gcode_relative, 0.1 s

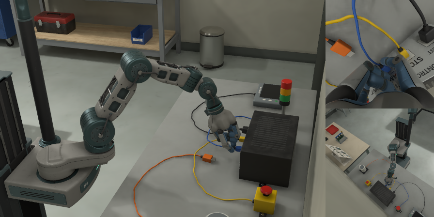R 674 276 904, 40 -3 -92, 91 -7 40, 0, tips 0 22 128, 16 0 158, 0 -18 95, -18 0 158. Base. Camera 823 -1148 1902, -25 83 -50, 96 26 -4

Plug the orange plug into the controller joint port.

G91 G1 X1.0 Y-1.8 Z-0.2
M100 (index) 2.1 0.0 0.1
M100 (ring) -2.0 0.0 0.2
